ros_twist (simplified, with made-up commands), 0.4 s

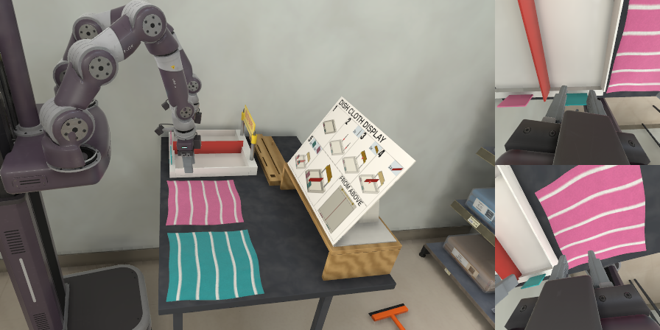R 398 -64 120, 13 8 -99, -33 -94 -11, 40. L 429 122 119, -8 -4 -100, -34 -94 7, 40. Base. Camera 164 -1082 767, 35 78 -52, 93 -35 9

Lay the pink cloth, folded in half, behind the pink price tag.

right_twist: {linear: {x: 0.018, y: -0.127, z: 0.010}, angular: {x: 0.01, y: 0.14, z: -1.12}}
right_gripper: {position: 0.040}
left_twist: {linear: {x: 0.022, y: -0.114, z: 0.012}, angular: {x: -0.01, y: -0.08, z: -1.15}}
left_gripper: {position: 0.040}
cmd_vel: {linear: {x: 0.000, y: 0.000}, angular: {z: 0.000}}
